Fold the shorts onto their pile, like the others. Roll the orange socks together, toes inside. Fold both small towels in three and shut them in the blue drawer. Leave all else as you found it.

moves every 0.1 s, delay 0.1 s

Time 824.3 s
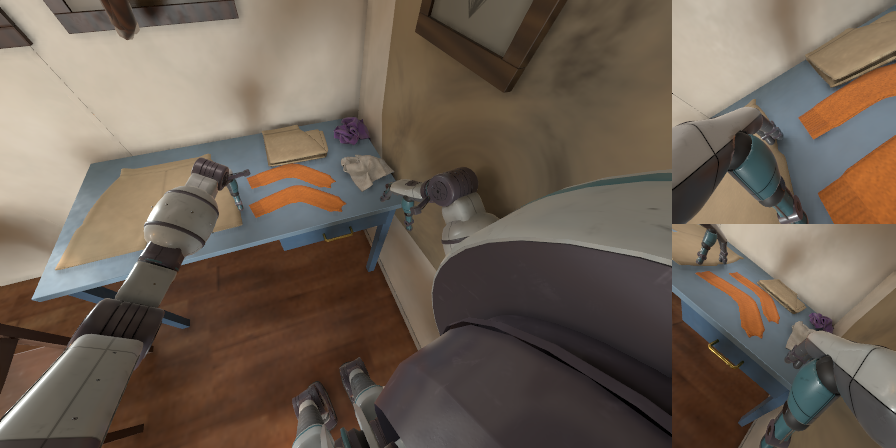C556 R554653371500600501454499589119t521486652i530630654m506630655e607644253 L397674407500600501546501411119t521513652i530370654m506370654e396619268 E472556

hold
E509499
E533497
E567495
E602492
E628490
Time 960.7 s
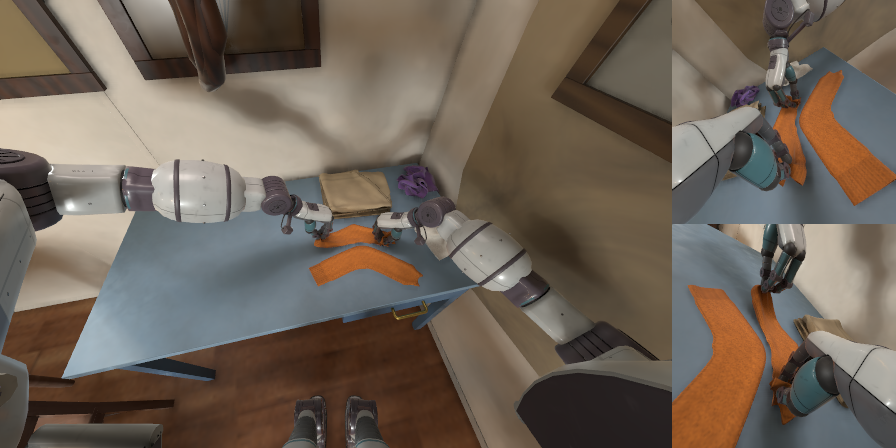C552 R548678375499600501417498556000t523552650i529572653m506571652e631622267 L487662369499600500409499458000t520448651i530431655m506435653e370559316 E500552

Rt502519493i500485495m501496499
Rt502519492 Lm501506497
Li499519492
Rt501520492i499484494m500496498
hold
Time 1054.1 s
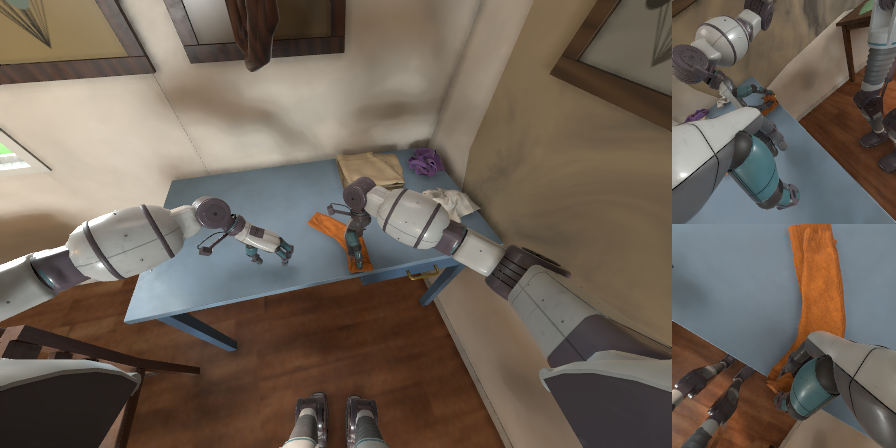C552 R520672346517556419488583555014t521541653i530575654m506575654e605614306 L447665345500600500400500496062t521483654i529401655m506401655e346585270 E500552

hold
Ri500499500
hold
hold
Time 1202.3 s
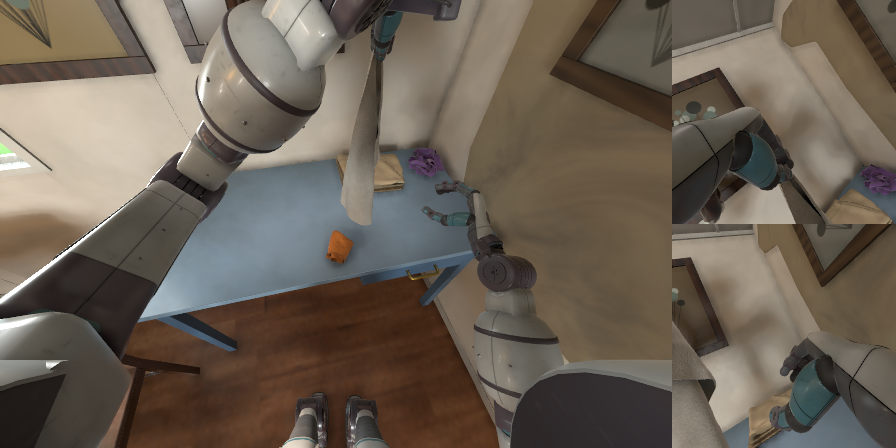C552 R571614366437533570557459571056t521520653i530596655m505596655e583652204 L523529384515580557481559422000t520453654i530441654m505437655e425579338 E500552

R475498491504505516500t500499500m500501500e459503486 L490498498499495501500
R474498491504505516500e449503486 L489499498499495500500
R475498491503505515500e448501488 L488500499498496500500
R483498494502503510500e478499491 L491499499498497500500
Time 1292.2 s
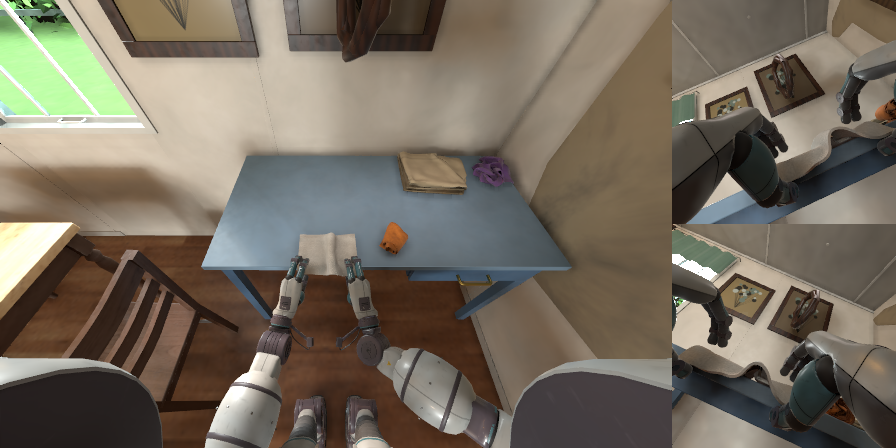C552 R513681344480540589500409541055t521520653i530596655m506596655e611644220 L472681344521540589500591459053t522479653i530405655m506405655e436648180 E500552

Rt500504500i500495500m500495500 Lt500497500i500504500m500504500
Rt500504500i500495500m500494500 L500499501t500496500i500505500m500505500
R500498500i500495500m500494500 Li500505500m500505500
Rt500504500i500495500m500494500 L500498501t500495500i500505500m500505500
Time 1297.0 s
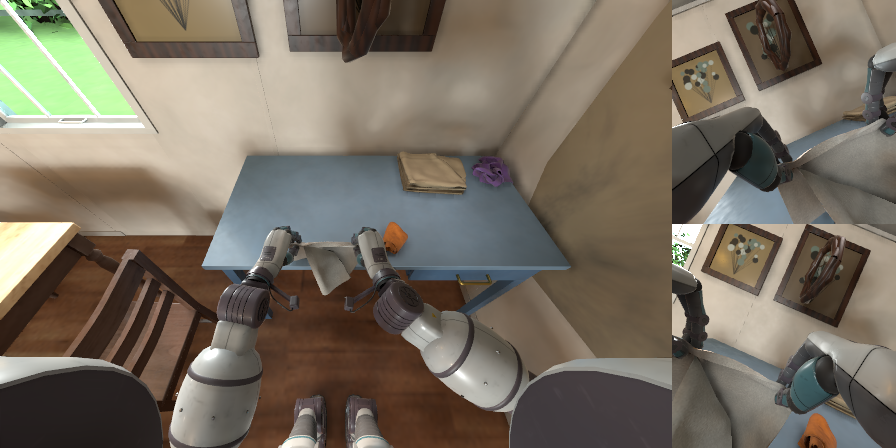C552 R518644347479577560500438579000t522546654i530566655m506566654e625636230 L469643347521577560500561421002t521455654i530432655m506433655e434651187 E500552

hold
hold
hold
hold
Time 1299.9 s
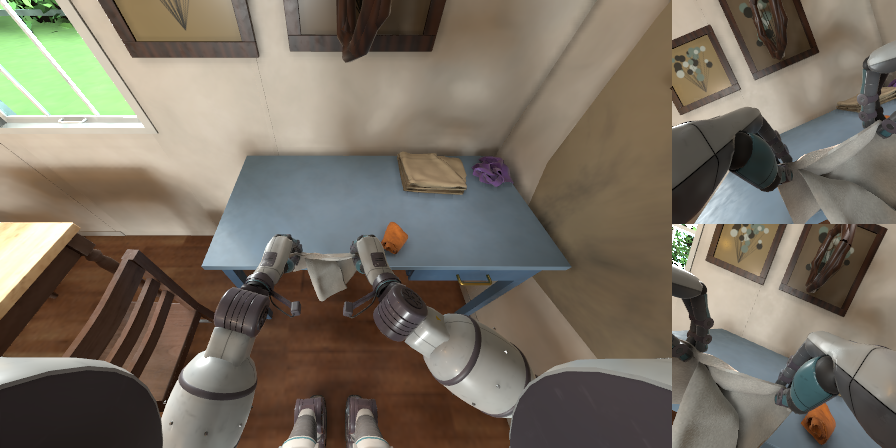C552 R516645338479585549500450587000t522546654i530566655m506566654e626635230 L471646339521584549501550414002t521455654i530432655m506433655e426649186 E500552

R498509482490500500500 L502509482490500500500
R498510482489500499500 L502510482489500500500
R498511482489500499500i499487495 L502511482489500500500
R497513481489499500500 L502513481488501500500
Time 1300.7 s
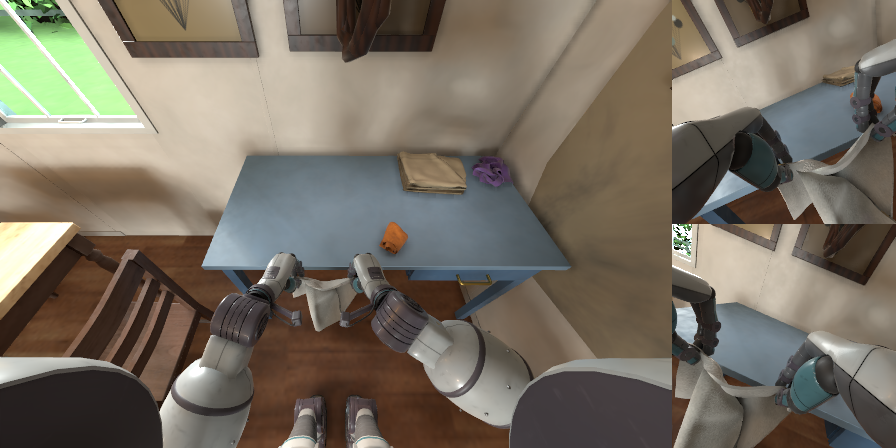C552 R515654324479594526500474596000t521545654i529566655m506566654e625635229 L472654325521594526500527404002t521455654i530433655m506433654e423647183 E500552

R501500500
hold
L500500500
hold
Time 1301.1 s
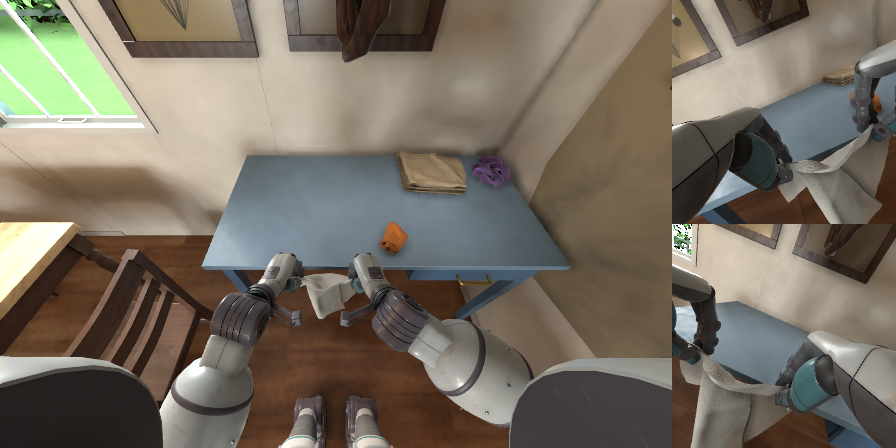C552 R515654324479595525500475597000t521545654i529566655m506566654e625635229 L472655324521594526501526403002t521455654i530433655m506433654e423647183 E500552

hold
hold
hold
hold
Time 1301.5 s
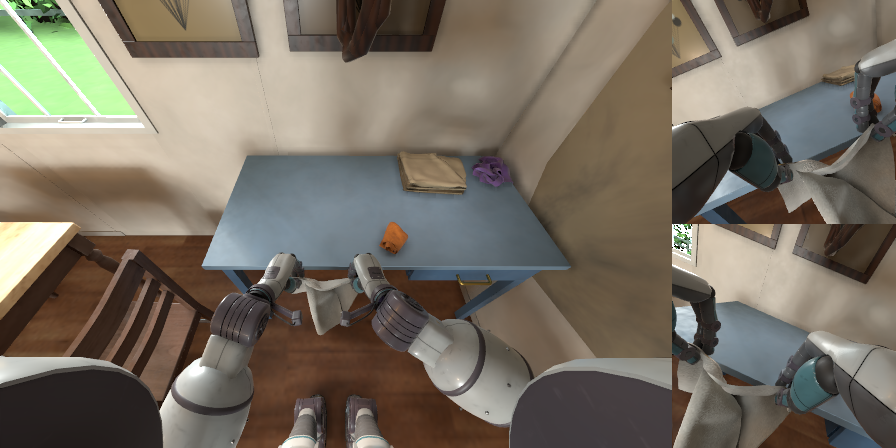C552 R515654324479595525500475597000t521545654i529566655m506566654e625635229 L472655324521594526500526403002t521455654i530433655m506433654e423647183 E500552

hold
hold
hold
hold
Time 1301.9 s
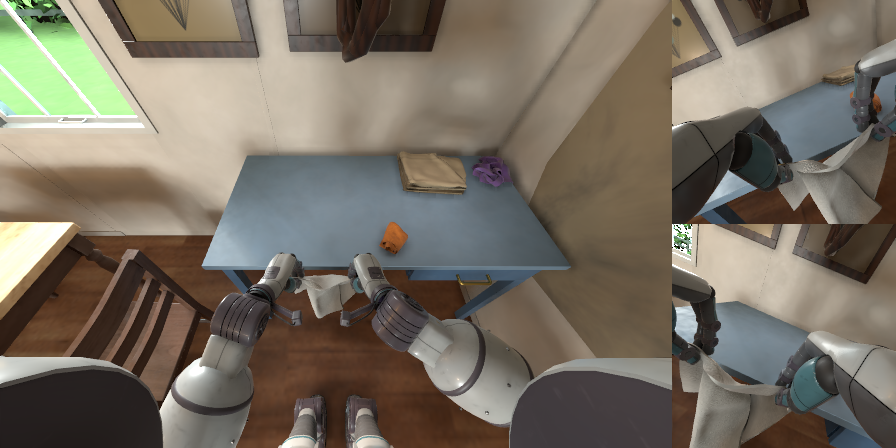C552 R515654324479595525500475597000t521545654i529566655m506566654e625635229 L472655324521594526500526403002t521455654i530433655m506433654e423647183 E500552

hold
hold
hold
hold
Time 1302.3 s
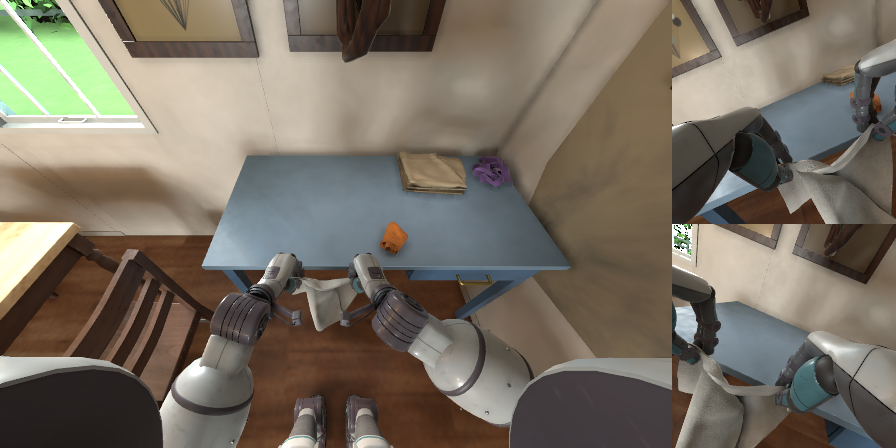C552 R515654324479595525500475597000t521545654i529566655m506566654e625635229 L472655324521594526500526403002t521455654i530433655m506433654e423647183 E500552

hold
hold
hold
hold
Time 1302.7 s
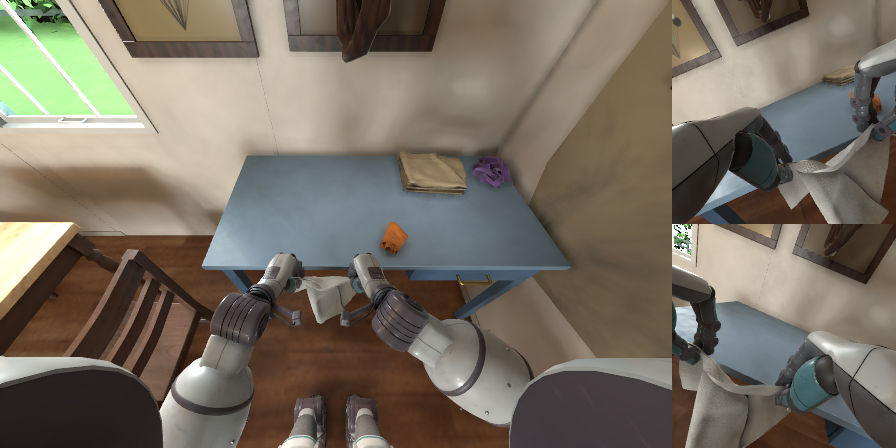C552 R515654324479595525500475597000t521545654i529566655m506566654e625635229 L472655324521594526500526403002t521455654i530433655m506433654e423647183 E500552

hold
hold
hold
hold
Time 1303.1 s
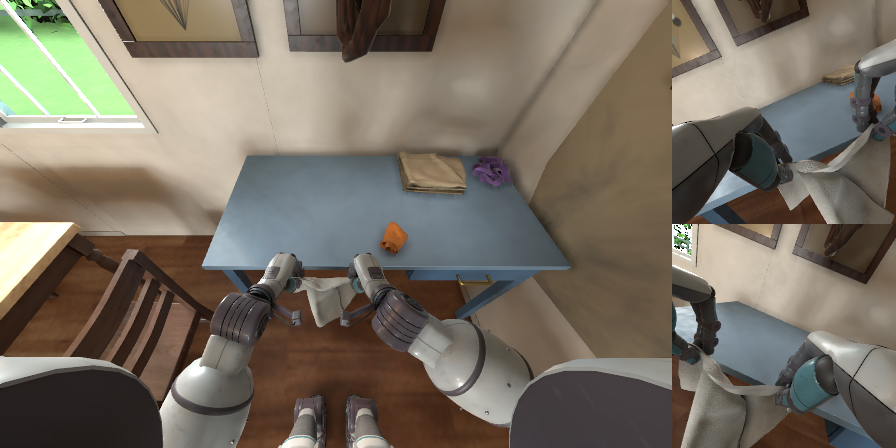C552 R515654324479595525500475597000t521545654i529566655m506566654e625635229 L472655324521594526500526403002t521455654i530433655m506433654e423647183 E500552

hold
hold
hold
hold
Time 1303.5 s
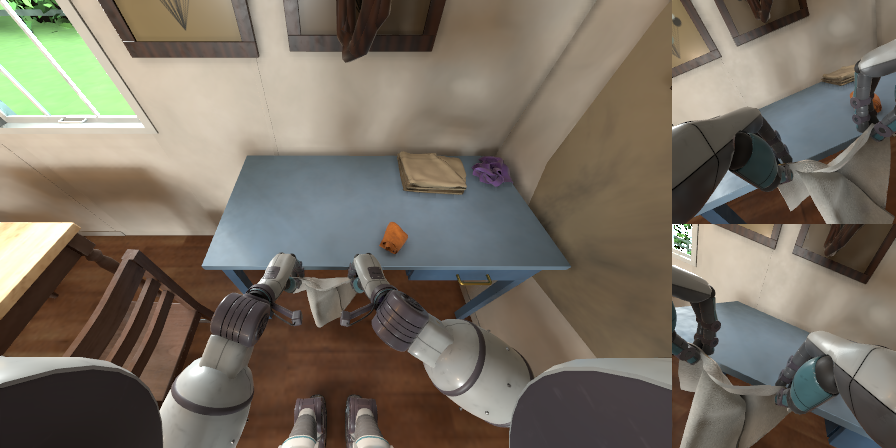C552 R515654324479595525500475597000t521545654i529566655m506566654e625635229 L472655324521594526500526403002t521455654i530433655m506433654e423647183 E500552

hold
hold
hold
hold
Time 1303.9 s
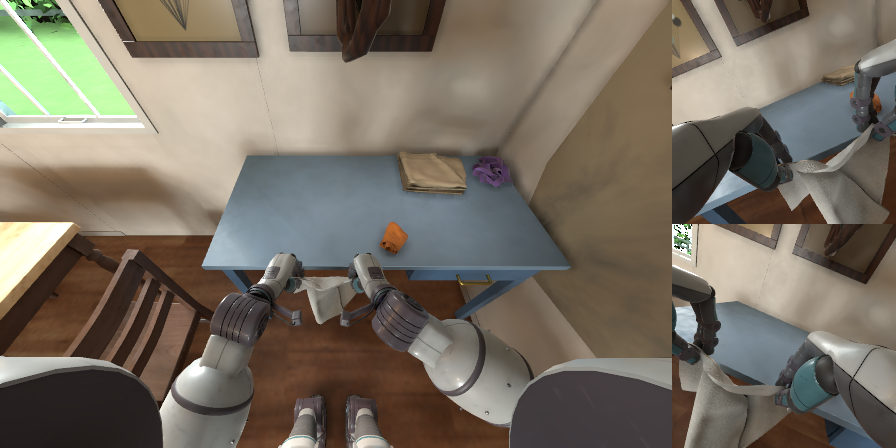C552 R515654324479595525500475597000t521545654i529566655m506566654e625635229 L472655324521594526500526403002t521455654i530433655m506433654e423647183 E500552

hold
hold
hold
hold
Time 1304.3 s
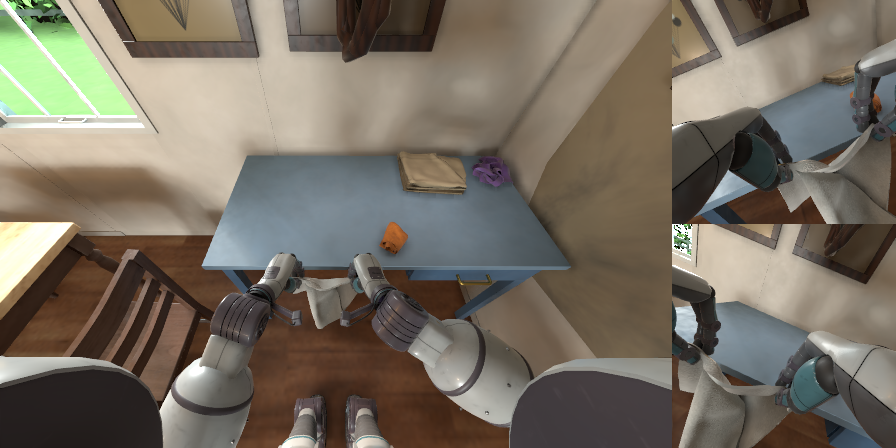C552 R515654324479595525500475597000t521545654i529566655m506566654e625635229 L472655324521594526500526403002t521455654i530433655m506433654e423647183 E500552

hold
hold
hold
hold
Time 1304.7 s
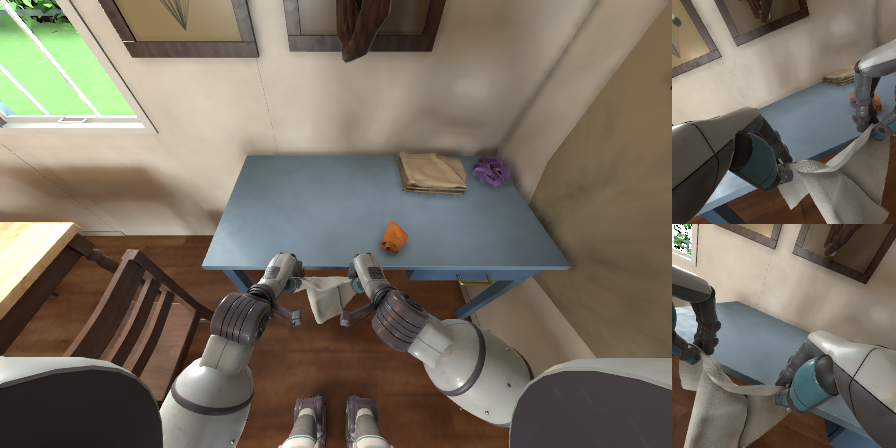C552 R515654324479595525500475597000t521545654i529566655m506566654e625635229 L472655324521594526500526403002t521455654i530433655m506433654e423647183 E500552

hold
hold
hold
hold
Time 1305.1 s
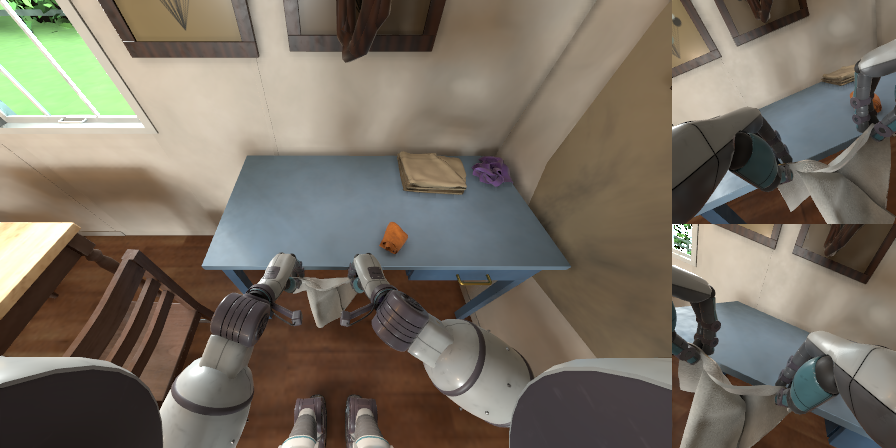C552 R515654324479595525500475597000t521545654i529566655m506566654e625635229 L472655324521594526500526403002t521455654i530433655m506433654e423647183 E500552

hold
hold
hold
hold
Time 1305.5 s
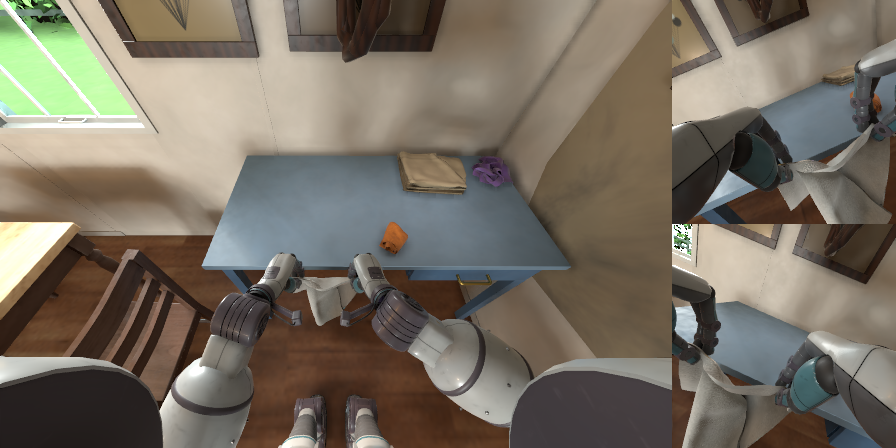C552 R515654324479595525500475597000t521545654i529566655m506566654e625635229 L472655324521594526500526403002t521455654i530433655m506433654e423647183 E500552

hold
hold
hold
hold
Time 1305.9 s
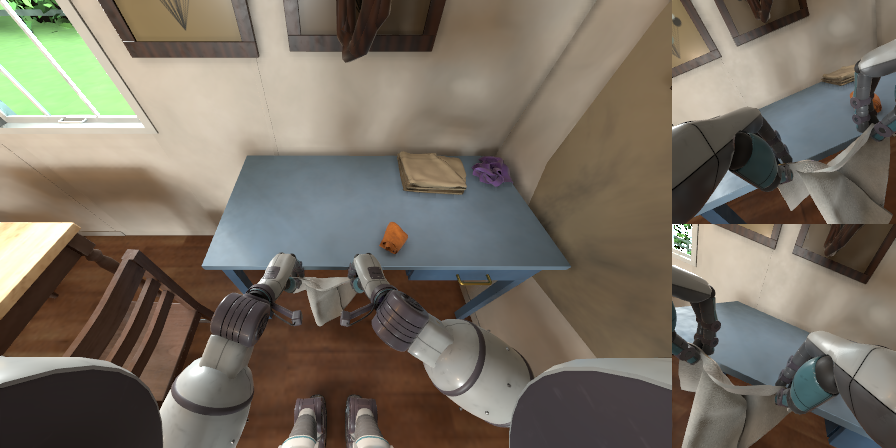C552 R515654324479595525500475597000t521545654i529566655m506566654e625635229 L472655324521594526500526403002t521455654i530433655m506433654e423647183 E500552

hold
hold
hold
hold
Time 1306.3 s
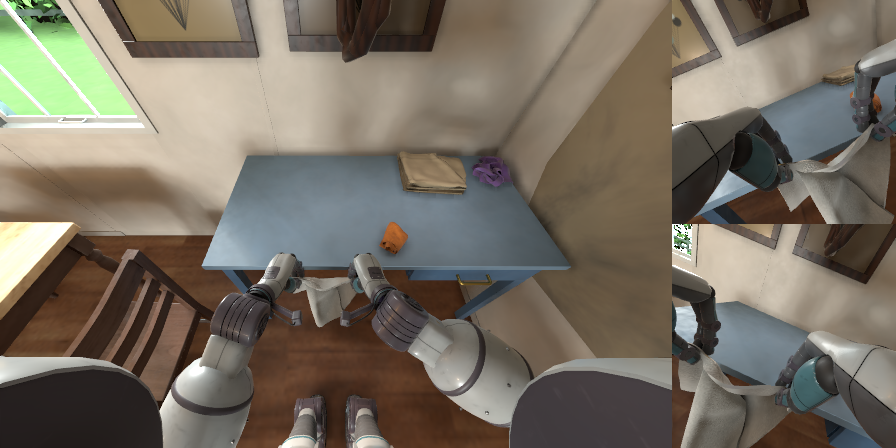C552 R515654324479595525500475597000t521545654i529566655m506566654e625635229 L472655324521594526500526403002t521455654i530433655m506433654e423647183 E500552

hold
hold
hold
hold
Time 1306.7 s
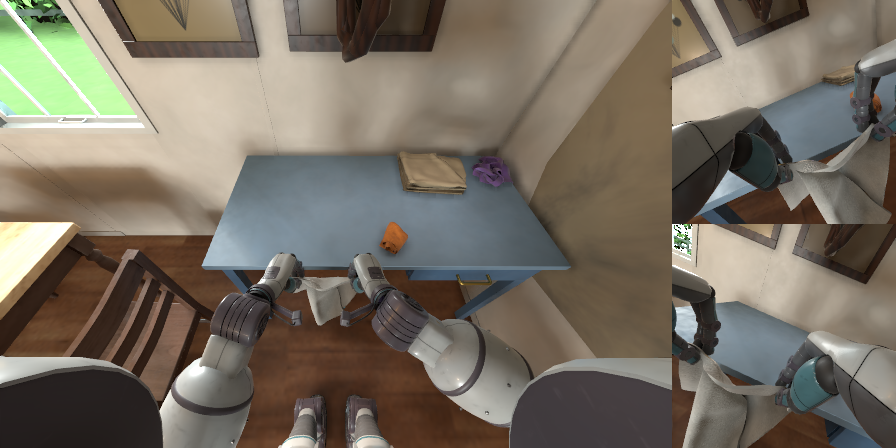C552 R515654324479595525500475597000t521545654i529566655m506566654e625635229 L472655324521594526500526403002t521455654i530433655m506433654e423647183 E500552

R497493510 L498493510
R495486521 L495486521500501500500
R493481528e487508532 L494480528
R492481529e487507533 L493480528
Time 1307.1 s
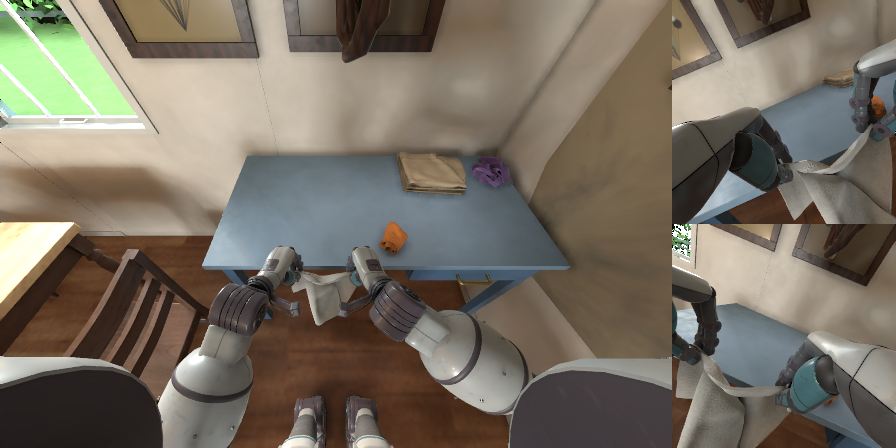C552 R513651330479594525500474597000t521545654i529566655m506566654e623637233 L471651330521594526500527404002t521455654i530433655m506433654e422649189 E500552

R491478527e485506534 L494478527499500500500
R492474526501500500500e484505534 L494474527
R492474525e483504535 L494473526
R491473527e482503538 L493472527
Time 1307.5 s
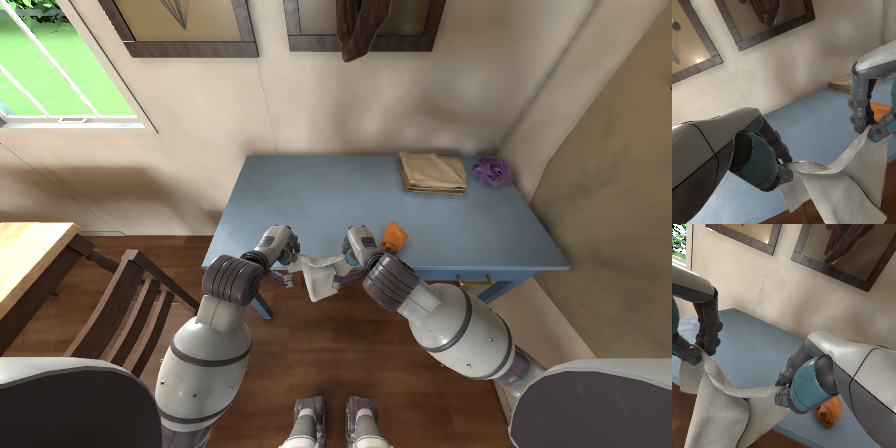C552 R510642340479594525500474597000t521545654i529566655m506566654e617639246 L469642340521595525500526403002t521455654i530433655m506433654e420653206 E500552

R490468529499500500500 L493468528
R490467528 L493467528499500500500
R490465527 L493465527
R490463526499500500500 L493464526498500500500
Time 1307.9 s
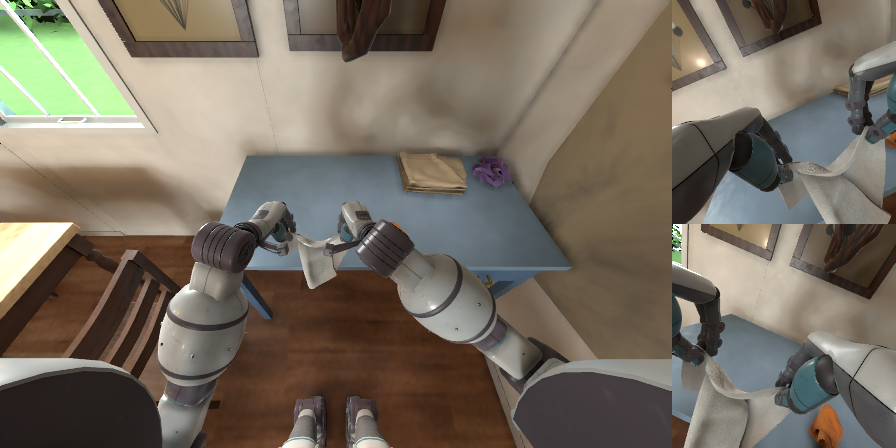C552 R506629350479595524500475597000t521545654i529566655m506566654e609640262 L466629351521595524500525403002t521455654i530433655m506433654e419655226 E500552

R490461526e476491547 L493462525
R489459526499500500500e476487549 L493461526498500500500
R489456526498500500500 L493460525
R490455526 L493459524498500500500
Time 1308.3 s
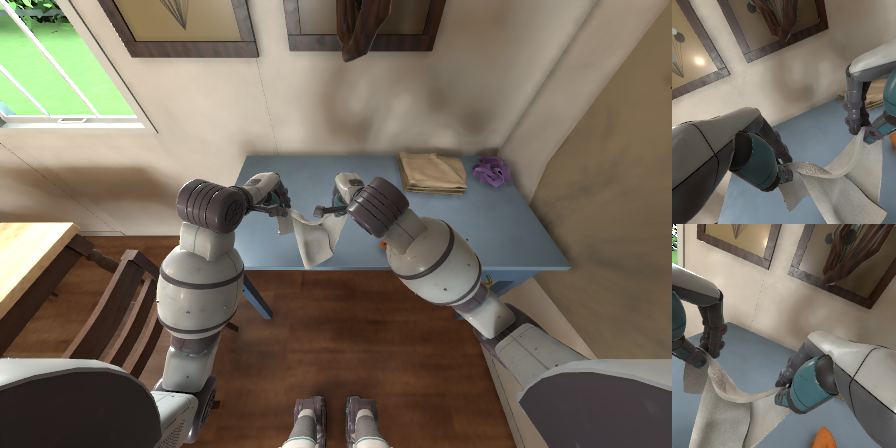C552 R502613361479595523500477597000t521545654i529566655m506566654e600637280 L463614361521595522500523403002t521455654i530433655m506433654e418653250 E500552

R491455523498500500500 L494459521498500500500
R492457520 L495461520498500500500
R493458517498500500500 L497465517
R494461515e481476536 L497468515498500500500
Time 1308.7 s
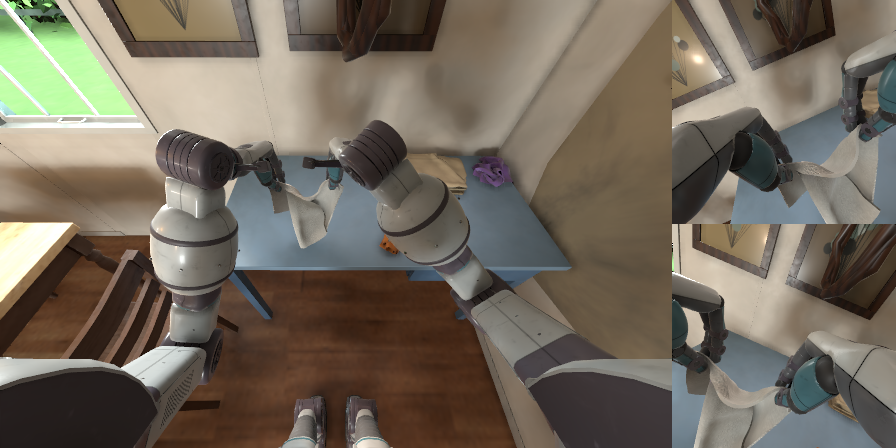C552 R498596369479596521500479598000t521545654i529566655m506566654e589630298 L461598369521596520500521402002t521455654i530433655m506433654e418646272 E500552

R495462514499500500500e484475533 L497470512
R496463513499500500500 L498471511498500500500
R496465511498500500500 L499474509
R497468508498500500500 L499477508498500500500e493481526
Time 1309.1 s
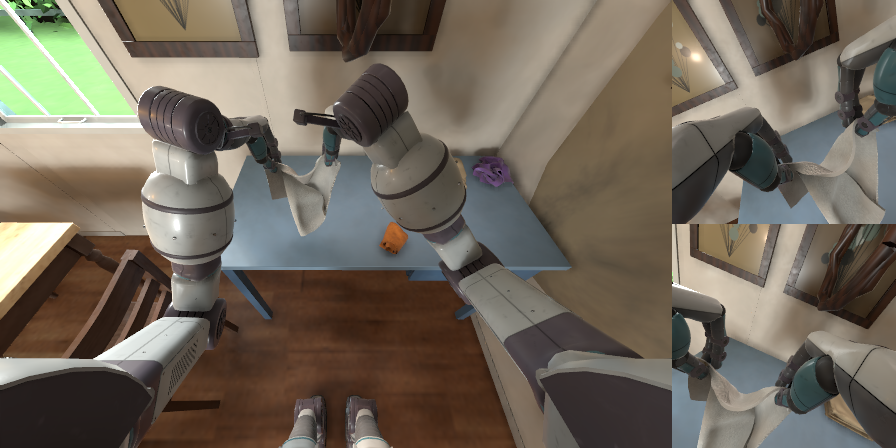C552 R496581375479596518500481598000t521545654i529566655m506566654e582620312 L460587374521596518500518402002t521455654i530433655m506433654e418638288 E500552

R498480505 L499486505e490486516
R499492502
L500500499
hold
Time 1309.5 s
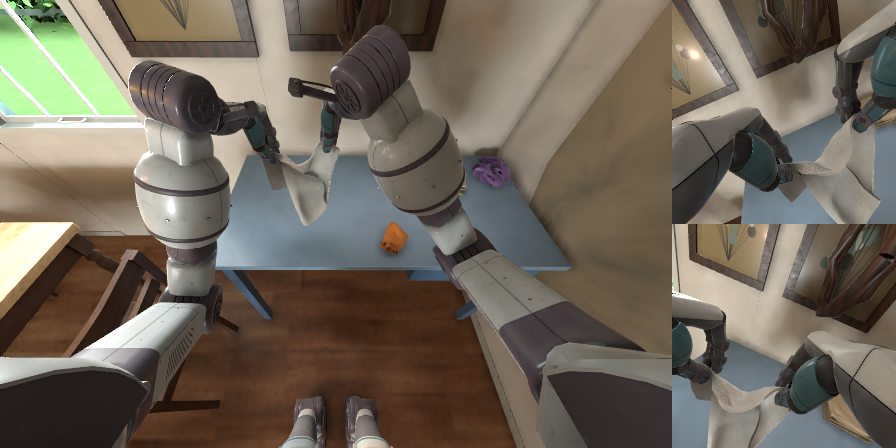C552 R496574377479596517500483599000t521545654i529566655m506566654e577614318 L460582376521596516500516401002t521455654i530433655m506433654e416633295 E500552

hold
hold
hold
R500501501 L499501502
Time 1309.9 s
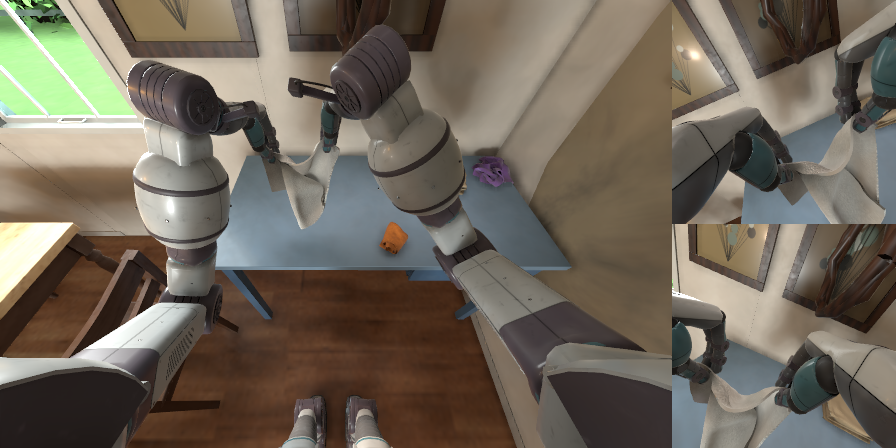C552 R496574377479596517500483598000t521545654i529566655m506566654e577614318 L460582376521596516500517401002t521455654i530433655m506433654e416633295 E500552

R500502502 L500501503
R500502502
L500501501
hold
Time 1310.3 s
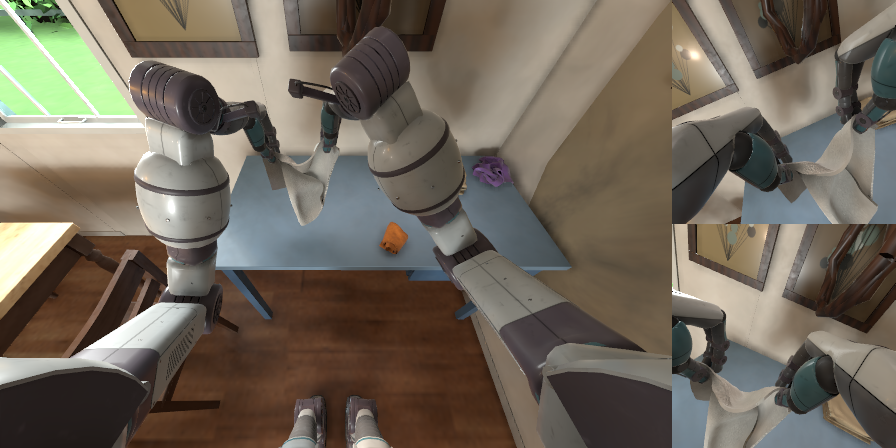C552 R496575377479596517500483598000t521545654i529566655m506566654e577615318 L460582376521596516500517401002t521455654i530433655m506433654e416633295 E500552

hold
hold
hold
hold
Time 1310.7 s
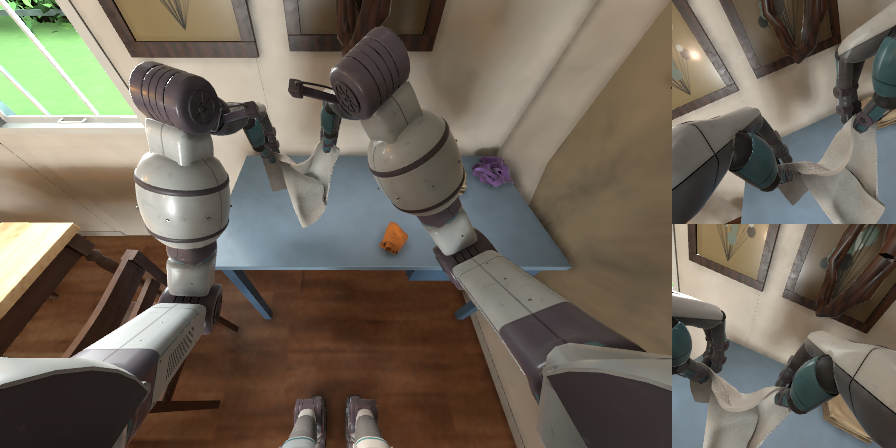C552 R496575377479596517500483598000t521545654i529566655m506566654e577615318 L459582376521596516500517401002t521455654i530433655m506433654e416633295 E500552

hold
hold
hold
hold
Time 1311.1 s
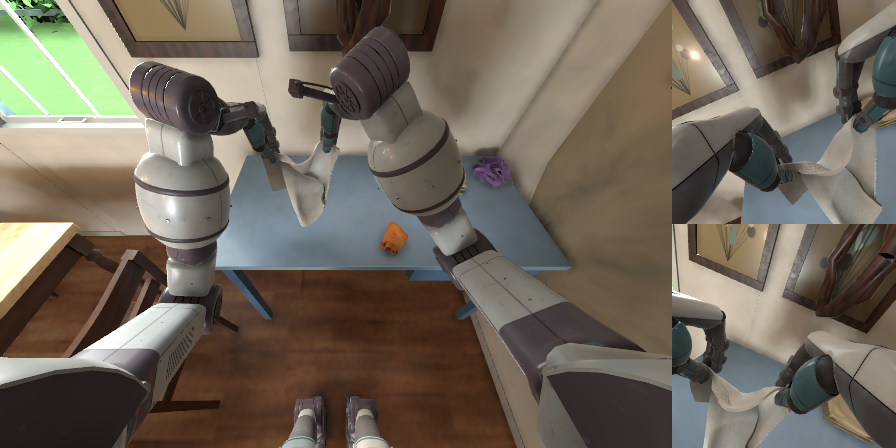C552 R496575377479596517500483598000t521545654i529566655m506566654e577615318 L459582376521596516500517401002t521455654i530433655m506433654e416633294 E500552

hold
hold
hold
hold
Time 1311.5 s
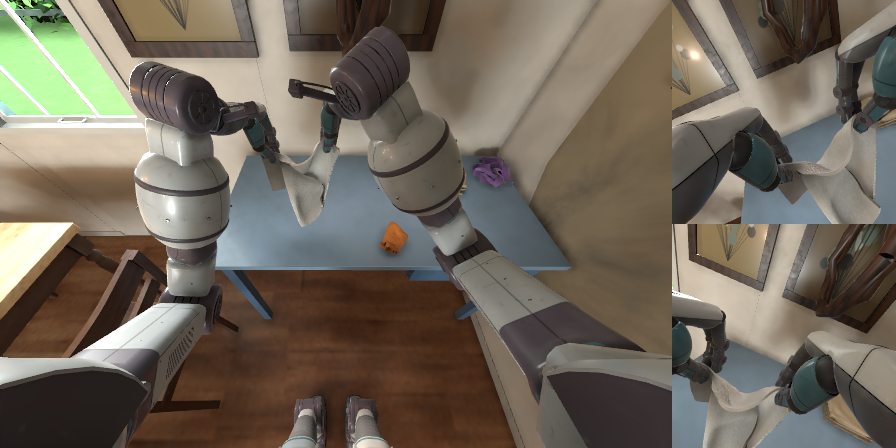C552 R496575377479596517500483598000t521545654i529566655m506566654e577615318 L459582376521596516500517401002t521455654i530433655m506433654e416633294 E500552

hold
hold
hold
hold
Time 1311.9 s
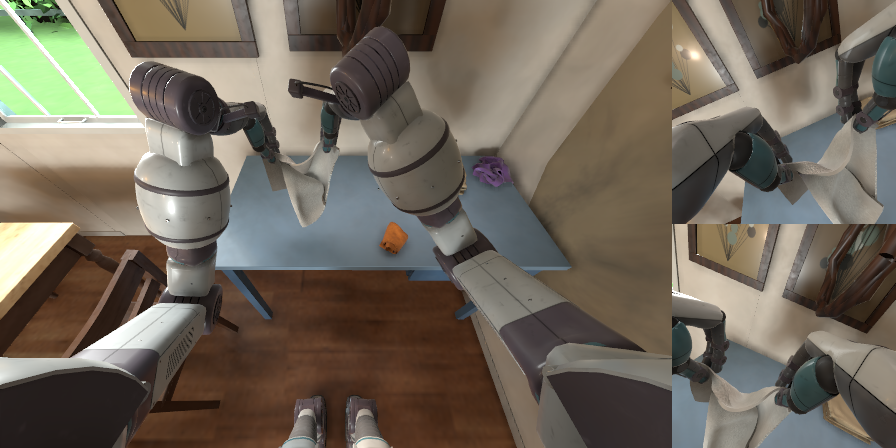C552 R496575377479596517500483598000t521545654i529566655m506566654e577615318 L459582376521596516500517401002t521455654i530433655m506433654e416633295 E500552

hold
hold
hold
hold
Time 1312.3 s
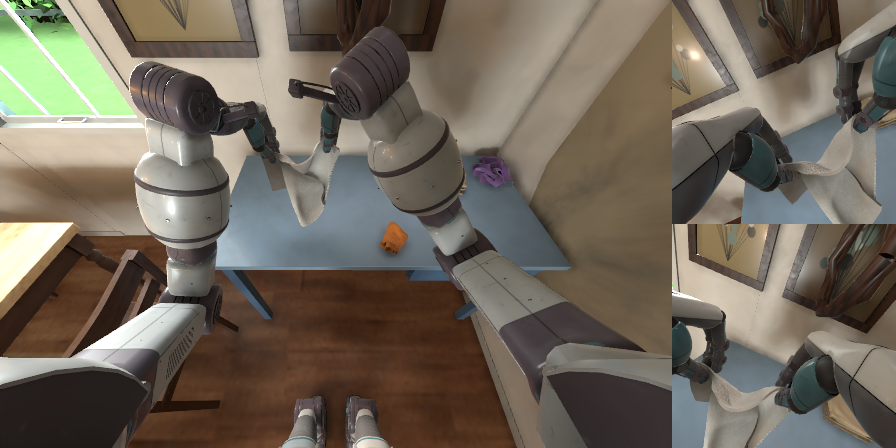C552 R496575377479596517500483598000t521545654i529566655m506566654e577615318 L459582376521596516500517401002t521455654i530433655m506433654e416633295 E500552

hold
hold
hold
hold
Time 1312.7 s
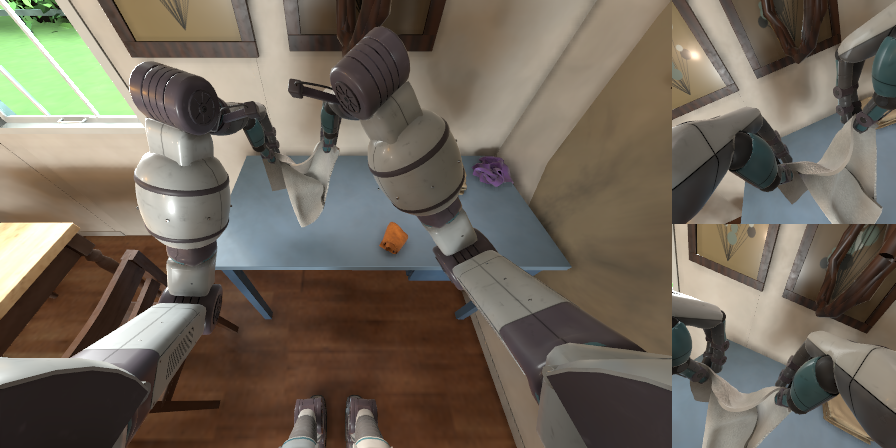C552 R496575377479596517500483598000t521545654i529566655m506566654e577615318 L459582376521596516500517401002t521455654i530433655m506433654e416633295 E500552

hold
L500499500501499500500t502483494i500511496m500504498
Lt501492497i500503498m500499499
Lt501502499i500494500m500492500
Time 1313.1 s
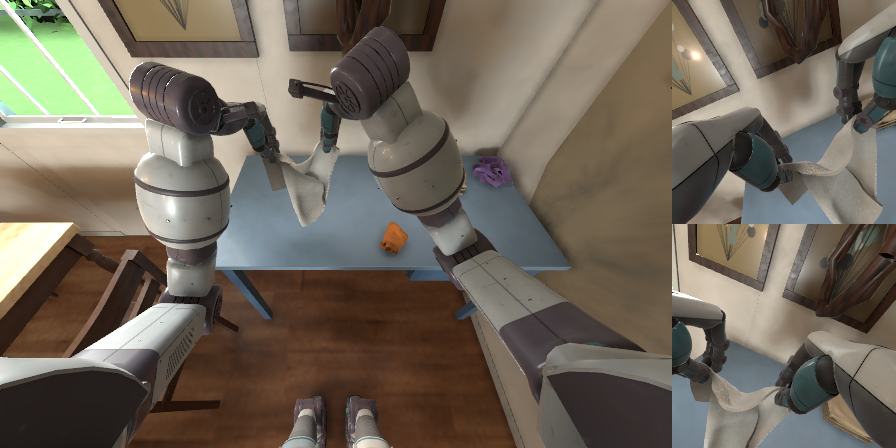C552 R496575377479596517500483598000t521545654i529566655m506566654e577615318 L459582376521596517500518402002t521455654i530433655m506433654e416633294 E500552

Lt500504500i500491500m500491501
Lt500505500i500492500m500492501
Lt500504500m500497500
Lt500502500i500499500
